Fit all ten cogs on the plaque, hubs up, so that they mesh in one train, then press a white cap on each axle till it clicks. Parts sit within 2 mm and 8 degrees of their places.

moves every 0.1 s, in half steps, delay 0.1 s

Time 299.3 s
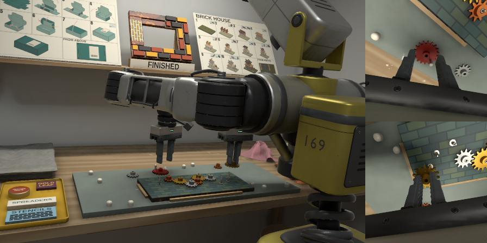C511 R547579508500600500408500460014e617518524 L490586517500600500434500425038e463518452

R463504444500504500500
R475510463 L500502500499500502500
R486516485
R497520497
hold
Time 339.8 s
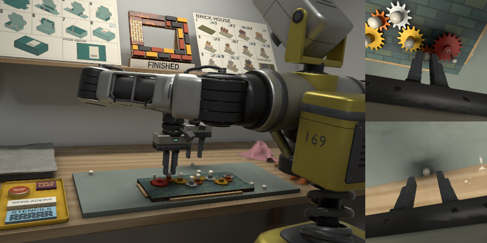C511 R517587543500600500409500459038e583523515 L496586490500600500408500460014e451517435

R497540501 L500500500500500500507
R498540499
R500526500
R502514501
hold
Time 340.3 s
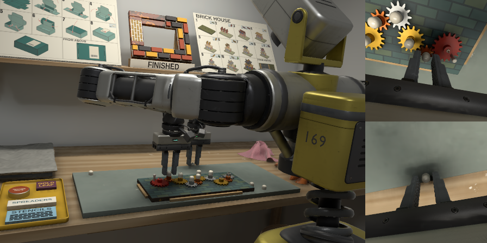C511 R517595543500600500409500459024e582527514 L496586490500600500408500460021e451517435

hold
R498500499500500500476
hold
R500500500
hold
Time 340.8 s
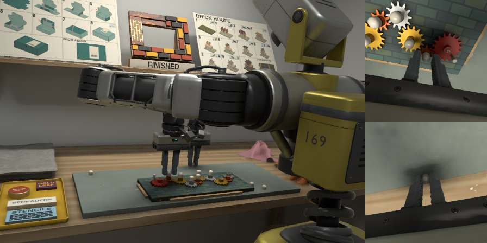C511 R517595543500600500409500459014e581527513 L496586490500600500408500460021e451517435

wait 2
R500480500 L500472500
R501460496 L497450501500500500517
R509446480 L478460503500494500500
R517446459 L456486505500490500500
R527450437 L430498511500488500500
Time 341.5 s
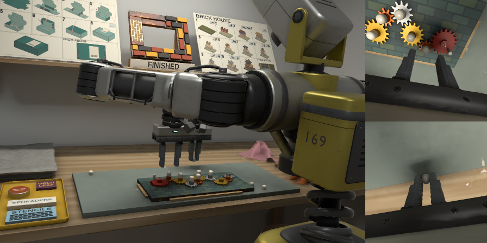C511 R518588541500600500409500459014e585524516 L494579491500600500409500458038e451514434

R536458417 L410500515500486500500
R541476408 L401500516500486500500
R540492406 L397500514500486500500
R540502404 L397500514500486500500
R540502406 L398502517500484500500e496492494
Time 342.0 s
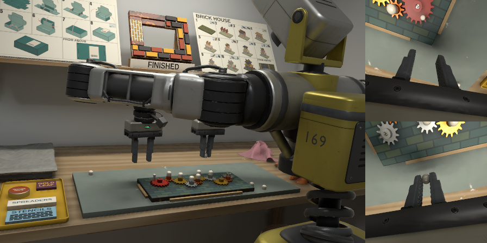C511 R527579520499600501409500459014e599519522 L470579494500600500415500447038e447514426

R538502410 L398504517501484503500e499492502
R536504417 L398508517501486503500e502500507
R529512436 L402520514500486500500
R517518457 L410528515500486500500
R508522477 L432530512501488503500
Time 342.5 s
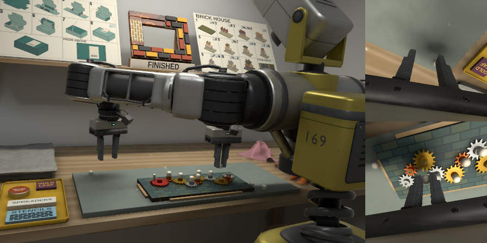C511 R537580497500600500409500459014e605520523 L442581498501600500424500436038e448515427

R503522492 L455528507501490503500
R501514498 L480518503
L493506502
hold
hold
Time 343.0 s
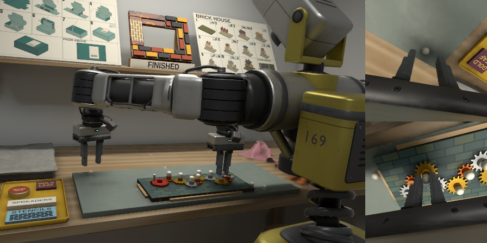C511 R538584494500600500409500460014e604522522 L431587500500600500428500430038e449518431

R499502502 L502500501500498500500
R499506502
R500512500
R500514500
hold
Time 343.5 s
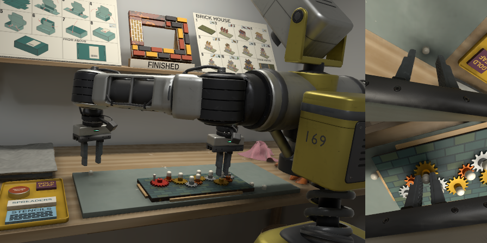C511 R538585495500600500409500459014e604523522 L431587500500600500429500430038e449518431

hold
hold
R500500500500500500510 L499522502500500500486
R500500500500500500507 L499542504
L499540502
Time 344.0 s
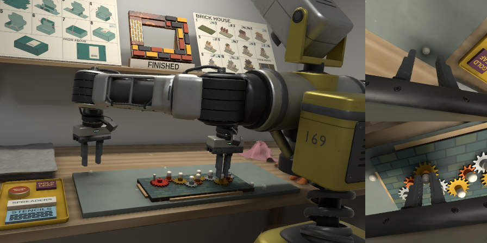C511 R538586495500600500409500459024e604523522 L431588500500600500429500430025e450519432

L500526500
L500512500
hold
hold
L500500500500500500476
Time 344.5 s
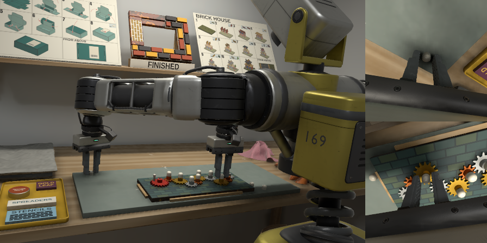C511 R538586495500600500409500459021e604524522 L431595500500600500429500430024e451522433

hold
hold
hold
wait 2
R500474500 L500480500
R500450500500504500517 L503460499
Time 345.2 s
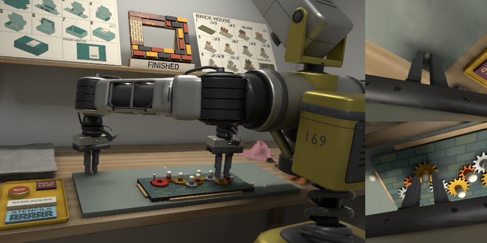C511 R538586495500600500409500459021e604524522 L431595500500600500429500430014e451522433

R506460502500514500500 L515448495500498500500e490466486
R511486504500524500500 L529446489500494500500e487466476
R519498507500532500500 L548450485500492500500
R523500506500536500500 L560458481498490499500
R527500507500538500500 L565476479498490499500
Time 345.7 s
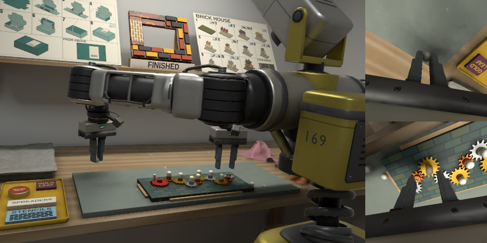C511 R540579495500600500403500475038e607520523 L438582498499600501431500427014e448515428

R528500510500538500500 L567492479500492500500
R526500509500536500500 L567500479501492498500
R526500509500536500500 L567500479501490498500
R526500509500538500500 L569500478498490499500
R528500510501538498500e518502498 L569502478498490499500e499492497
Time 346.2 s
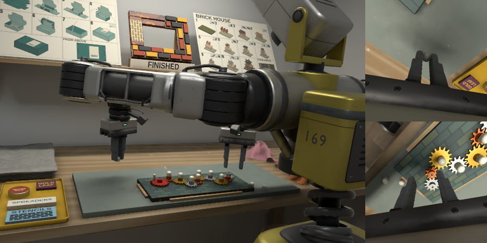C511 R548579498500600500401500510038e615520524 L456579493500600501438500421014e446514422

R528500510501536498500e530500500 L567500479500492500500
R528500510500536500500e532496499 L567500479501492498500
R526500509500538500500 L569500480501490498500
R526502509500538500500 L569502480498490499500
R527500507500536500500 L564500480498492499500
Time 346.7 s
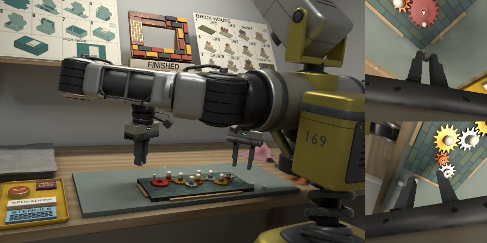C511 R555579500500600500410500545038e624520523 L475579487500600500445500416014e446512422

R529500508500536500500 L560500481500492500500
R526504509500538500500 L545510486500492500500
R526510509500538500500 L529518491500492500500
R526518509500536500500 L515522495
R524528509500534500500 L505522498
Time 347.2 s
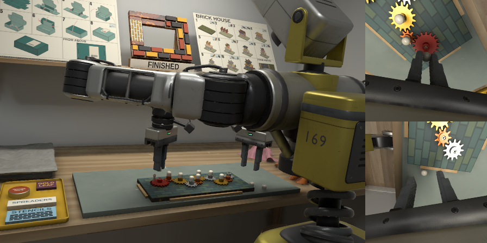C511 R563580503500600500432500573038e632521522 L488581483499600500452500412014e447513425

R517532506500532500500 L500514500
R511528504501528498500
R506516502501516498500
hold
hold
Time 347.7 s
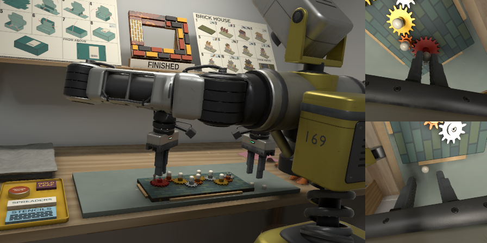C511 R567587504500600500453500588038e637525520 L489584482499600500453500412014e447515426

hold
L500502500
L499506502
L499512502
L500514500
hold
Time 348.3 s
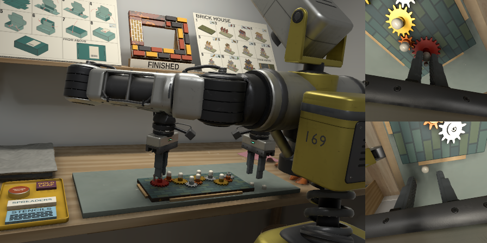C511 R567587504500600500453500588038e637525520 L489586483500600500453500412014e447515426

L500502500
hold
hold
R503522499500500500486 L500500500500500500510
R503542497 L500500500500500500508
R501540498
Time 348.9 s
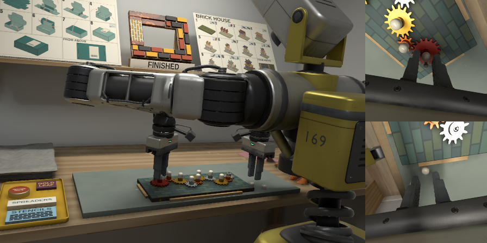C511 R567590504501600500453500588024e637526520 L489586483499600500453500412024e447516426

R500526500
R500514500
hold
hold
R500498500500500500476
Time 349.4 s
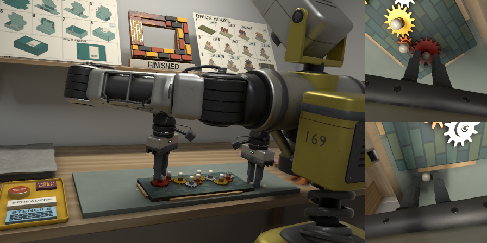C511 R567595504500600500453500588024e636529520 L489586483499600500453500412022e447516426

hold
hold
hold
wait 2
R500482500 L500474500
R499462502 L499450497500500500538
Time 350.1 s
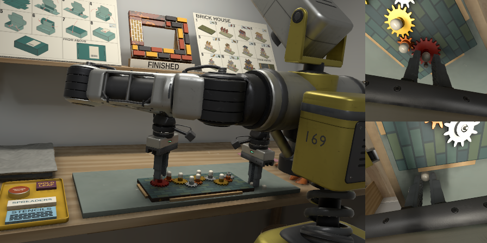C511 R567593504500600500453500588014e637528520 L489584483499600500453500412022e447515426

R492448499500490500500 L491456490
R484446498500478500500e486468510 L479476482
R475450498500470500500 L466484469
R469458497500466500500 L456484461e487490442
R465476496500466500500 L451482457e487490434
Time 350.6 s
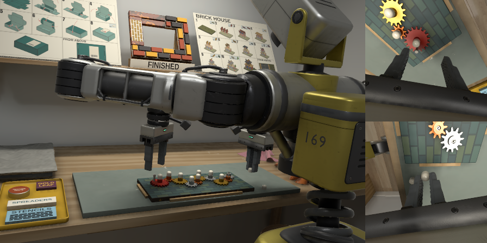C511 R563581504500600500439500579014e634522522 L483577477499600500453500412060e445513419

R465492498498466499500 L450484455e490494433
R465500498500466500500 L450482455
R465502498499466502500 L450484455
R465502498499468502500 L450484455
R463500497500468500500 L450482457
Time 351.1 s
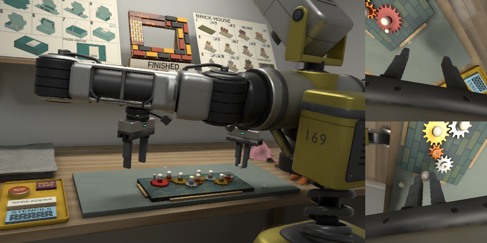C511 R554579503500600500417500555014e624520523 L470572465500600500453500412060e443511400

R465500496500466500500 L450482455
R469500497500468500500 L452482455
R477508498502470501500 L453482458
R485518499502474501500 L456484463
R492522499499486502500 L466488471
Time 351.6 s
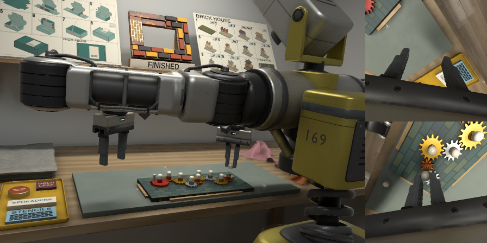C511 R546580502500600501404500528014e615520523 L457567453500600500453500412060e445512383

R498522499 L478492479
R500514500500500500500 L489496490
hold
R500500500
hold
hold
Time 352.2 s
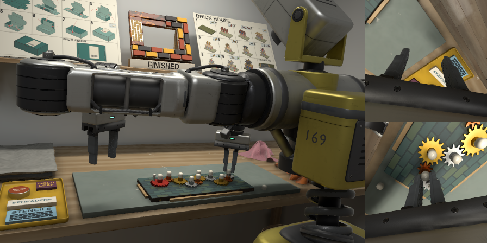C511 R545584502500600500403500524014e614523523 L452566449500600500453500412060e446512378

R500502500
R500506500
R501510498
R501512498
R500510500
hold
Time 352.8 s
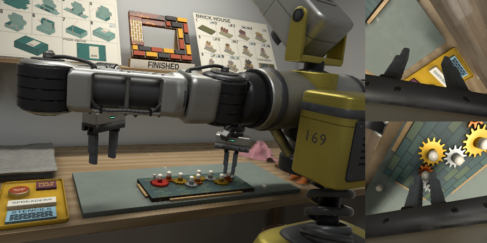C511 R545586502500600500403500524014e614523523 L452566449499600500453500412060e446512378

hold
hold
R500500500500500500510
R500500500500500500508
hold
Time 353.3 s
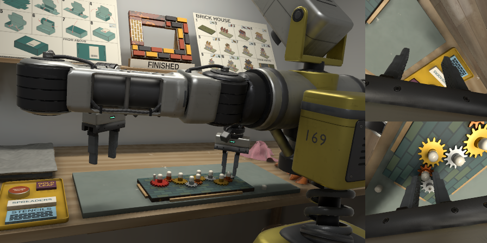C511 R545586502500600500403500524024e614524523 L452566449499600500453500412060e446512378

hold
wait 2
R500472500 Le500514500
R502448501500498500516
R511460498500490500500
R524484498500480500500
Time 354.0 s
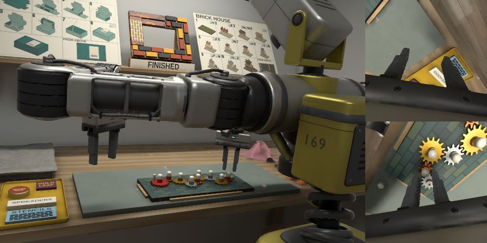C511 R545581502500600500403500524022e614522523 L452566449499600500453500412060e446514378

R541500498498472499500
R551500495498470499500
R558500493500470500500
R559502495501468498500
R557504495501468498500
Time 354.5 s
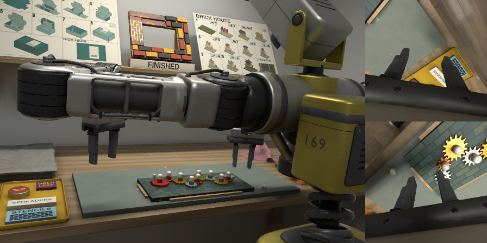C511 R556579501499600500400499500038e625521523 L452566449500600500453500412060e446514378

R557508495500468500500
R555518494500470500500
R551528495500470500500
R539532497500472500500
R526528499500478500500
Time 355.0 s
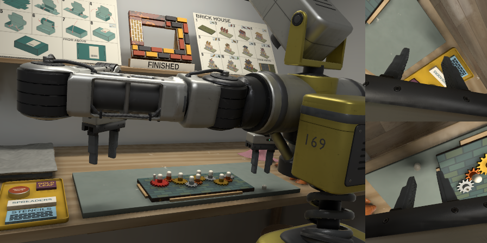C511 R572583500500600500405500470038e641522520 L453566449500600500453500412060e446514378

R513518498499488497500
hold
R500500500500500500500
hold
R500502500500500500486
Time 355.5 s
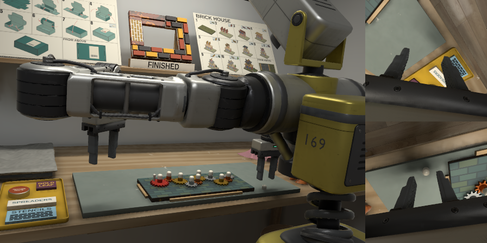C511 R575587499500600500408500460038e644523518 L452566449499600500453500412060e446514378

R500522500
R502540501
R503538499
R500526500
hold
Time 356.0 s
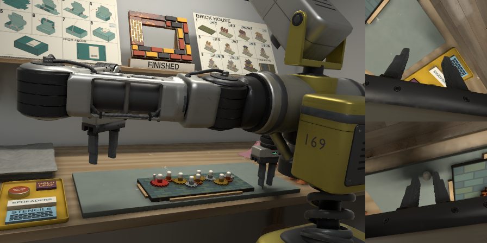C511 R576593499500600500408500460024e644526518 L452566449499600500453500412060e446514378

R500504500
hold
R500500500500500500476
hold
hold
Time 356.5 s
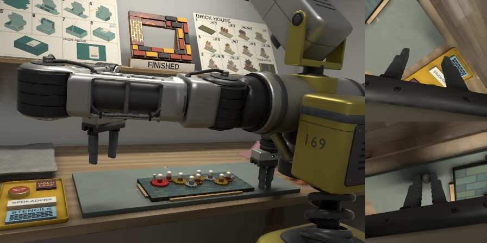C511 R575595499500600500408500460014e644527518 L452566449499600500453500412060e446514378

hold
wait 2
R500480500
R497460501
R479448505e483470511
R457446512
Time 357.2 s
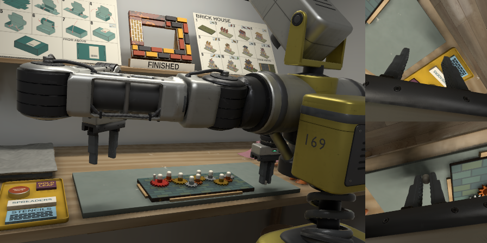C511 R575589500500600500408500460014e644525518 L453566449499600500453500412060e446514378

R433452523
R416460527
R409476529
R414494527
R433510521
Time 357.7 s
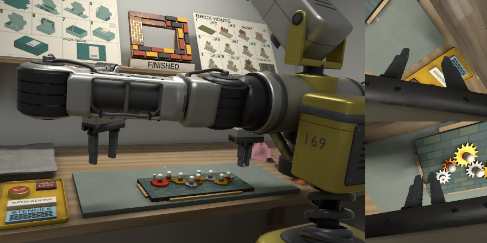C511 R554579506501600500408501460014e626520523 L452566449499600500453500412060e446514378

R457518514
R478522507
R493522502
R500514500
hold
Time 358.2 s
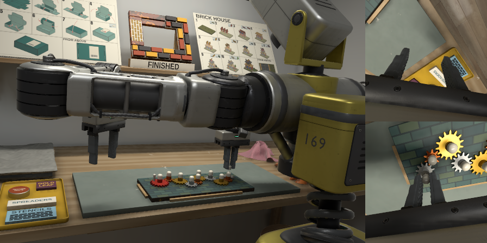C511 R546584509500600500408500460014e616522523 L452566449499600500453500412060e446514378

hold
R502502501
R502506501
R500512500
R500514500
hold
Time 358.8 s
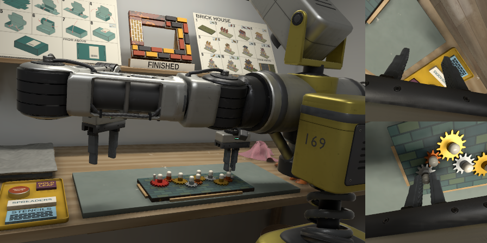C511 R546586509500600500408500460014e616523523 L452566449499600500453500412060e446514378

hold
R500500500
hold
R500500500500500500510
R500500500500500500508
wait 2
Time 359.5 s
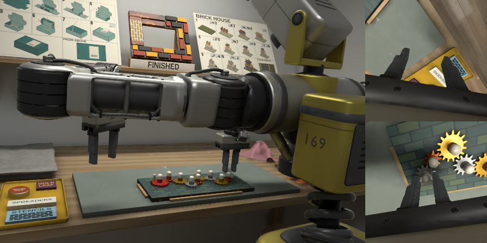C511 R546586509500600500408500460022e616524523 L452566449499600500453500412060e446514378

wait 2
R500488500
R500478500500500500478
R500484500
hold
R500500500
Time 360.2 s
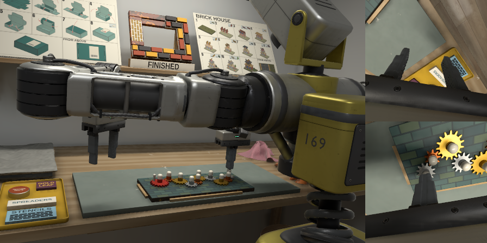C511 R546583509500600500408500460000e617522523 L452566449499600500453500412060e446514378

R500502500
R500522500
R500540500
R502540501
hold
hold
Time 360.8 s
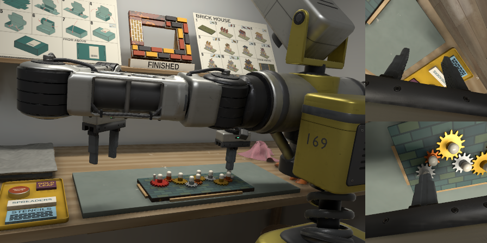C511 R546584509499600501408500460000e617523523 L453565449499600500453500412060e446514378

hold
R502542501
R502546501
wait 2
R502514501
R501486496
R495482477
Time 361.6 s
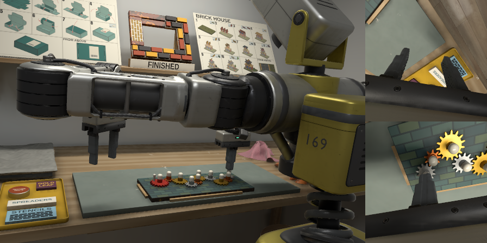C511 R546584509500600500408500460000e616523523 L453566449499600500453500412060e446514378

R491488459
R492504463
R495514477
R498530489
R499542496
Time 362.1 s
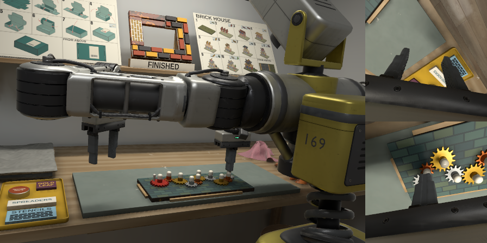C511 R545583501500600500408500460000e613523523 L452566449499600500453500412060e446514378

R501540498
R501536498
R501510498
R498486495e497488501
R481482481e477484500
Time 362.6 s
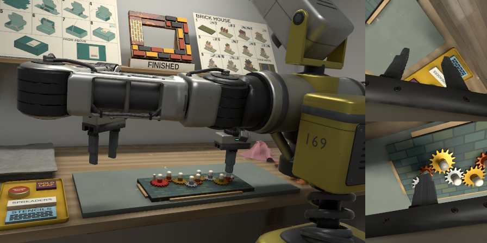C511 R545584501500600500408500460000e613523523 L453566449499600500453500412060e446514378

R465490466
R468504470
R479512482
R493530491
R499544497
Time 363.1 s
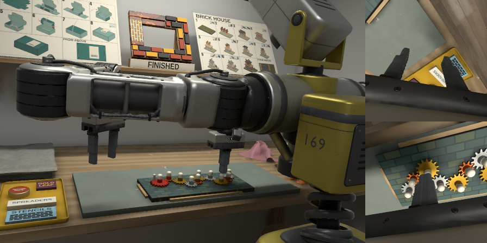C511 R538583495500600500408500460000e605523522 L452566449499600500453500412060e446514378

R501540498
R501536498
R501510498
R497486501
R477482517
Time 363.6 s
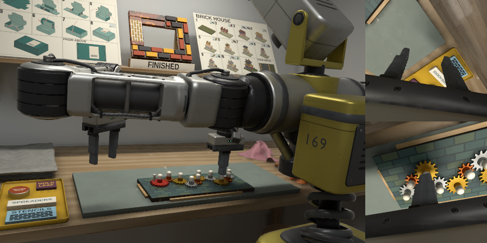C511 R538584495500600500408500460000e604523522 L453566449499600500453500412060e446514378

R457488531
R460504530
R474514518
R488530509
R497542503
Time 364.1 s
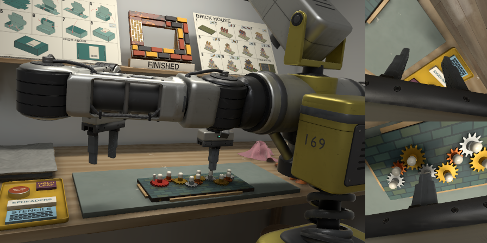C511 R530583500500600500408500460000e599523521 L452566449499600500453500412060e446514378

R499542502
R501536503
R501510503
R496486501
R471482498
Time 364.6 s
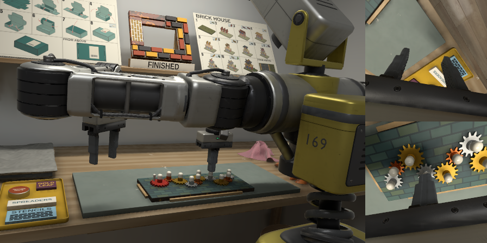C511 R530584500500600500409500460000e599523521 L453566449499600500453500412060e446514378

R448490492
R450504491
R468512495
R488528498
R498540499
